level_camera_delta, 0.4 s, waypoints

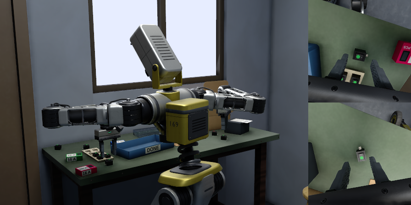R 390 482 2042, 0 100 1, -43 1 -90, 44. L -225 502 1641, 0 100 0, -81 0 -58, 51. Base. Camera 557, 0 16 99, 100 3 0

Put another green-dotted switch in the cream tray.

R496520498500500501500 L500500500500500500500 B500500501
